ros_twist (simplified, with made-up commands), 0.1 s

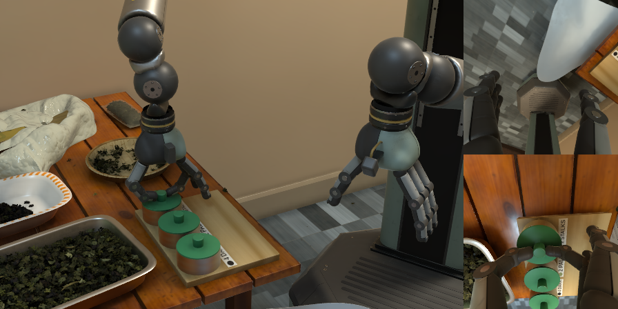R 477 -360 54, -1 0 -100, -87 50 1, 16, tips 0 -20 129, 23 80 144, 0 14 131, -23 80 144. L 475 58 163, 0 0 -100, 0 -100 0, 126, tips 0 76 145, 23 -74 147, 0 -74 147, -23 -74 147. Base. Camera 1357 343 724, -75 -47 -46, -53 85 0

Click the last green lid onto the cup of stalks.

right_twist: {linear: {x: -0.004, y: 0.004, z: 0.010}, angular: {x: 0.00, y: 0.00, z: 0.00}}
right_gripper: {position: 0.011}
right_thumb: {thumb_x: 0.000, thumb_y: 0.000, thumb_z: 0.000}
right_index: {index_x: 0.000, index_y: 0.033, index_z: -0.016}
right_middle: {middle_x: 0.000, middle_y: 0.013, middle_z: 0.012}
right_ring: {ring_x: 0.000, ring_y: 0.027, ring_z: -0.021}
left_twist: {linear: {x: 0.000, y: 0.000, z: 0.000}, angular: {x: 0.00, y: 0.00, z: 0.00}}
left_gripper: {position: 0.126}
left_thumb: {thumb_x: 0.000, thumb_y: 0.000, thumb_z: 0.000}
left_index: {index_x: 0.000, index_y: 0.000, index_z: 0.000}
left_middle: {middle_x: 0.000, middle_y: 0.000, middle_z: 0.000}
left_ring: {ring_x: 0.000, ring_y: 0.000, ring_z: 0.000}
cmd_vel: {linear: {x: 0.000, y: 0.000}, angular: {z: 0.00}}
